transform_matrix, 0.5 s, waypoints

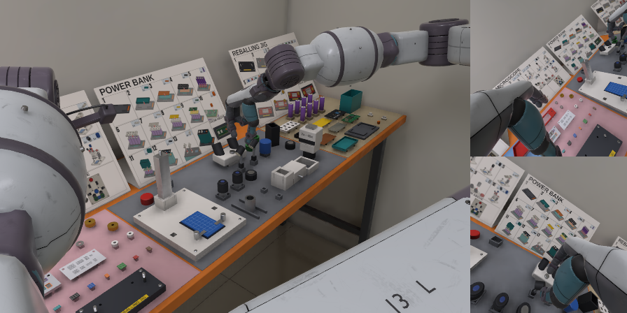R 812 -139 125, 6 0 -100, 100 -8 6, 19, tips 21 31 153, 23 85 155, 9 55 92. L 726 419 225, 0 0 -100, -94 34 0, 119, tips 22 14 152, 30 -130 154, 6 -130 154. Base. Camera 129 645 608, 59 -66 -47, -75 -66 -2
right matrix: 0.075 0.996 0.056 0.812 0.997 -0.075 0.001 -0.139 0.006 0.056 -0.998 0.125; gripper: 0.019; thumb: 0.021 0.031 0.153; index: 0.023 0.085 0.155; middle: 0.009 0.055 0.092
left matrix: -0.336 -0.942 -0.002 0.726 -0.942 0.336 0.001 0.419 0.000 0.002 -1.000 0.225; gripper: 0.119; thumb: 0.022 0.014 0.152; index: 0.030 -0.130 0.154; middle: 0.006 -0.130 0.154
base: 0.000 0.000 0.000

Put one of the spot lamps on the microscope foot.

right matrix: 0.076 0.995 0.058 0.814 0.997 -0.076 0.000 -0.144 0.004 0.058 -0.998 0.118; gripper: 0.020; thumb: 0.021 0.030 0.153; index: 0.022 0.085 0.155
left matrix: -0.329 -0.944 0.000 0.725 -0.944 0.329 0.000 0.419 0.000 0.000 -1.000 0.224
